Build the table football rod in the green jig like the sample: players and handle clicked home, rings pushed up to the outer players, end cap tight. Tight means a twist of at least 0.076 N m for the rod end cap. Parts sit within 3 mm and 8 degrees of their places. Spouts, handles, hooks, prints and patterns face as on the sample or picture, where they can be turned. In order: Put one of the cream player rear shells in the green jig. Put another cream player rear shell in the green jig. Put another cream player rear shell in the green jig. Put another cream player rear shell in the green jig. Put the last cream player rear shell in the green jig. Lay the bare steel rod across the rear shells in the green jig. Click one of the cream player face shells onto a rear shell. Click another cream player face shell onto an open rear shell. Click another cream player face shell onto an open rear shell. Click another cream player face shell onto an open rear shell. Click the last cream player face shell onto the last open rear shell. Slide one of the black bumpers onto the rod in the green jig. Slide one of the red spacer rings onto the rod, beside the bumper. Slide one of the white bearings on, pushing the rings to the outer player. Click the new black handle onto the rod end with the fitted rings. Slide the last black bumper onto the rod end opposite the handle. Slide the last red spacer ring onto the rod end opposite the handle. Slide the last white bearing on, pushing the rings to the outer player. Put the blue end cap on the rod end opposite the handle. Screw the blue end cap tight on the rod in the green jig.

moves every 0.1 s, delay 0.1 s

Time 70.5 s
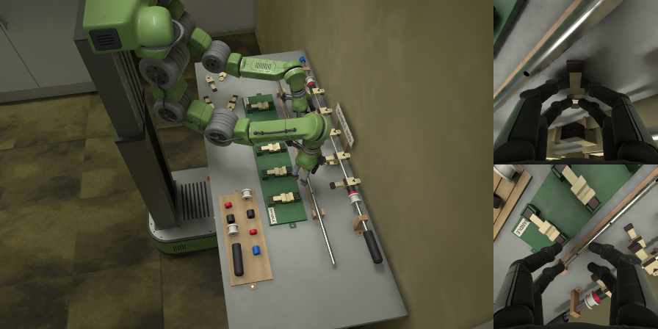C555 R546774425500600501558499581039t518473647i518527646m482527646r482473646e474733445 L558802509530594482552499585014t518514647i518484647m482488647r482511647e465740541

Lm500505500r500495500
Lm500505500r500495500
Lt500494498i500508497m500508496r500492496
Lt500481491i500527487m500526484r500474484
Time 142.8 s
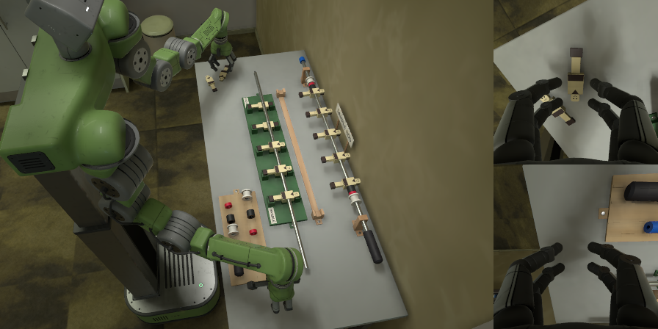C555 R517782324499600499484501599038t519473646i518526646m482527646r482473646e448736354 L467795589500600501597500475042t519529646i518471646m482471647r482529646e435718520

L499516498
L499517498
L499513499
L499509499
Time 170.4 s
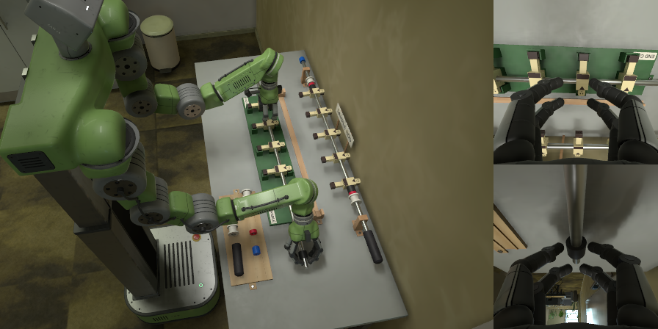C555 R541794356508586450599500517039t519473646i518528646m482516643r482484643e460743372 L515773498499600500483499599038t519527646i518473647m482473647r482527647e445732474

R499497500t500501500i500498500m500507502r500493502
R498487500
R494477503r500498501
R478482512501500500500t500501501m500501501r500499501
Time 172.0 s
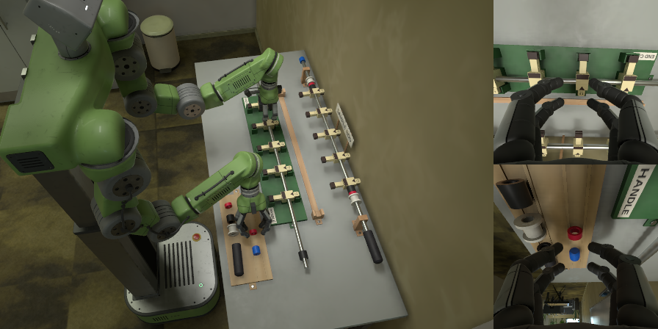C555 R500790380508590456598500518037t519474647i518527646m482527647r482473647e430748368 L515774498499600500483499599038t519527646i518473647m482473647r482527647e445732474

hold
R499508499501501500500
R498516498
R499517498500501499500
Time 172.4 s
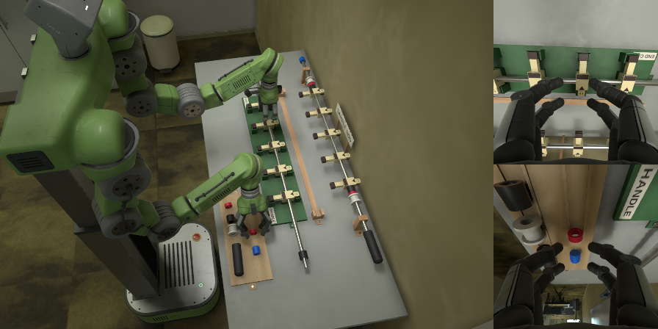C555 R500792380507590457599501517037t519474647i518527646m482527647r482473647e430748368 L515774498499600500483499599038t519527646i518473647m482473647r482527647e445732474

R499514499
R499510500
R499507500
hold
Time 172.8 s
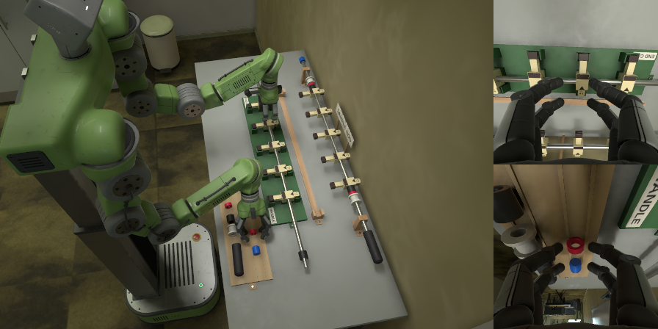C555 R500798380507590457599500516037t519474647i518527646m482527647r482473647e430751368 L515774498499600500483499599038t519527646i518473647m482473647r482527647e445732474

hold
hold
R499500499t500507500i500495501m500494500r500506500
Rt500512500i500490501m500488500r500511500
Rt500512500i500488500m500487500r500512500
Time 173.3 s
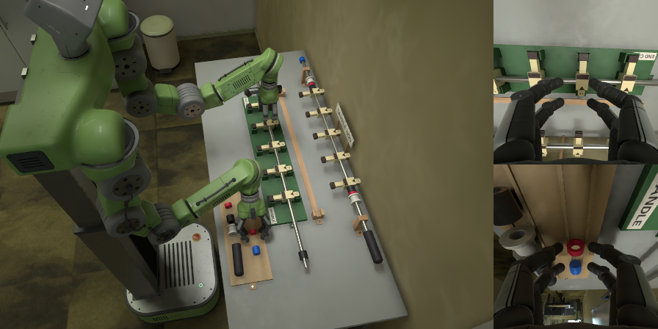C555 R500799380507590457599500516035t519475647i518526646m482526647r482474647e429751368 L515774498499600500483499599038t519527646i518473647m482473647r482527647e445732474

Rt500506500i500494500m500494500r500505500
Rt500500499i500499499m500495500r500505500
Rt500515494i500479492m500484493r500516493
Rt500526487i500464481m500469482r500530483
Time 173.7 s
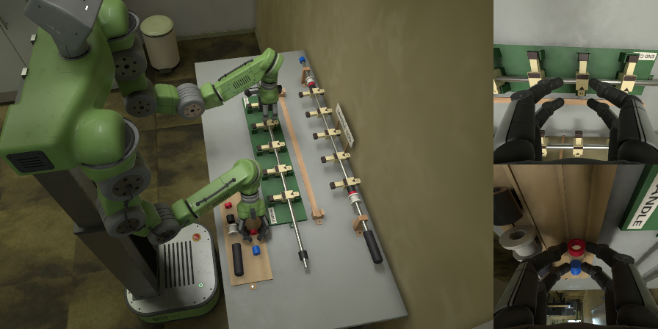C555 R500799380507590457599500516024t519482648i518521648m482515647r482484647e429751368 L515774498499600500483500599038t519527646i518473647m482473647r482527647e445732474

Rt500531484i500458476m500466478r500533479
Rt500528485i500460478m500476484r500524485
Rt500527486i500461479m500477486r500522486
Rt500526487i500462480m500478487r500522487
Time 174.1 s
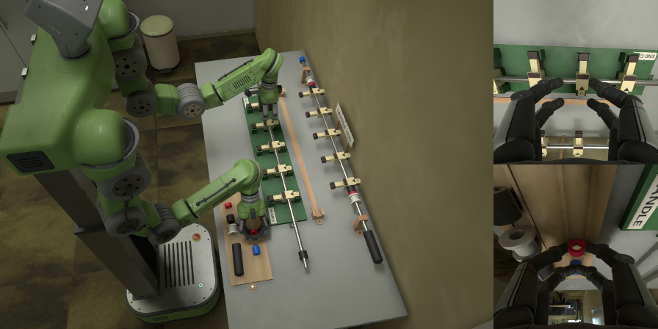C555 R500799380507590457599500516020t519484647i518520647m482504642r482494642e429751368 L515774498499600500483499599038t519527646i518473647m482473647r482527647e445732474

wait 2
R502487497t500525487m500479487
R508476492
R522475480
R536481467
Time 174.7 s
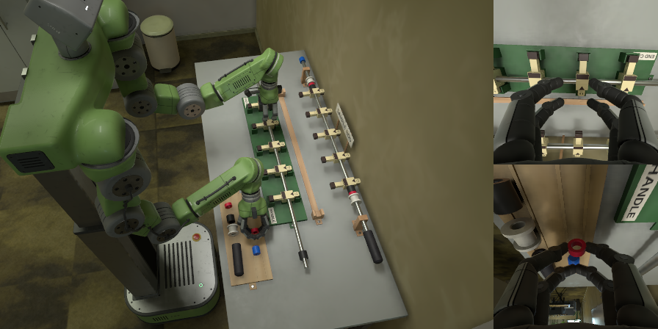C555 R502794378508590457599500517020t519484647i518520647m482505642r482495642e430750368 L515774498499600500483500599038t519527646i518473647m482473647r482527647e445732474

R543486460
R545488458
R546488458
R546489459
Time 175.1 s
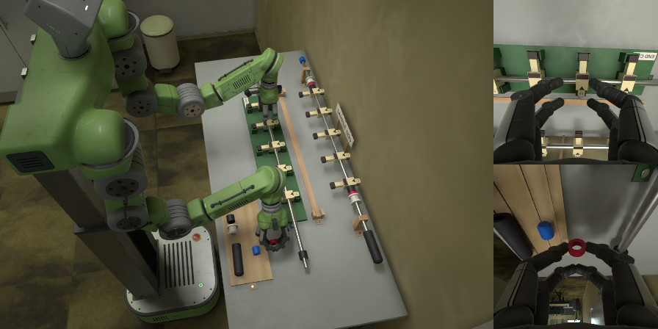C555 R519787363507590457599500516020t519484647i518520647m482505642r482495642e442748369 L515774498499600500483500599038t519527646i518473647m482473647r482527647e445732474

R545493459
R543500460
R532514470
R520526482500500499500
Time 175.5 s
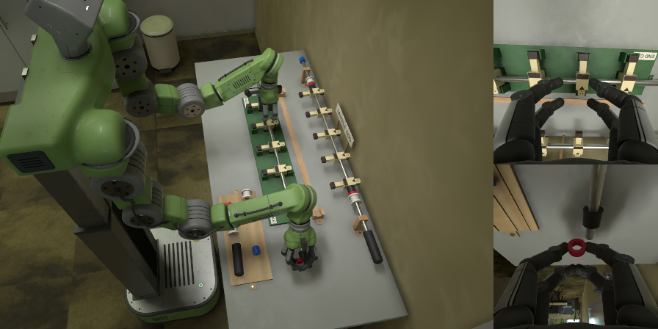C555 R538785346506590457599501516020t519484647i518520647m482505642r482495642e458744367 L515773498499600500483499599038t519527646i518473647m482473647r482527647e445732474

R508523492
R502512498
hold
R498501501
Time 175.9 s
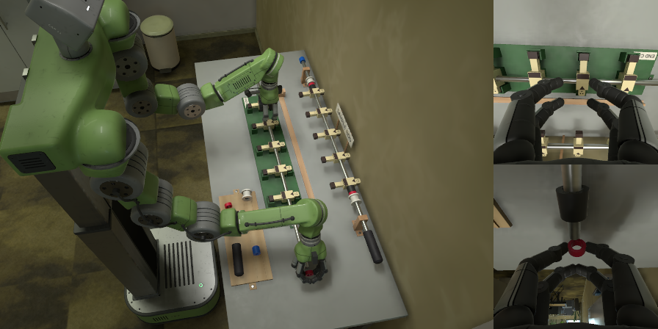C555 R544793341507590457599500516020t519484647i518520647m482505642r482495642e462743365 L515774497499600500483499599038t519527646i518473647m482473647r482527647e445732474

hold
hold
hold
R498500504
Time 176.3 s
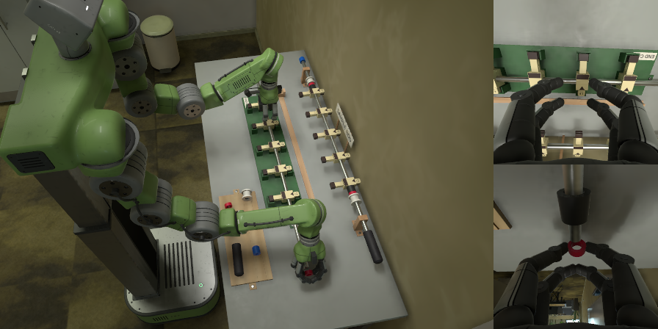C555 R544794341507590457599500516020t519484647i518520647m482505642r482495642e462744365 L515774498499600500483499599038t519527646i518473647m482473647r482527647e445732474

R496500508
R495499510
R496499510
R497499514
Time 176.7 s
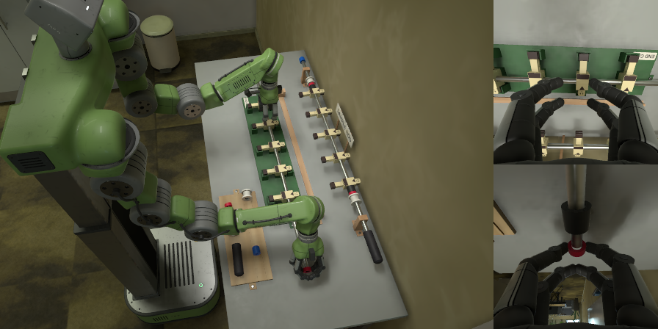C555 R542794345507590457599500516020t519484647i518520647m482505642r482495642e461744366 L515774498499600500483499599038t519527646i518473647m482473647r482527647e445732474

R497500516
R497500511
hold
R499499500
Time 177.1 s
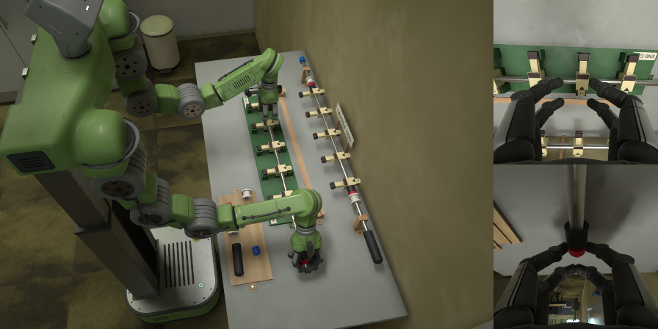C555 R542794350507590457599500516020t519484647i518520647m482505642r482495642e460744368 L515774498499600500483499599038t519527646i518473647m482473647r482527647e445732474

hold
Rt499520491i501470486m500483490r500517491
Rt500507498i500489497m500494498r500506498
R499498500t500499500i500501500m500501500r500499500
R499497500i500501500m500501500
Rt500498499i500501499m500501499r500499499
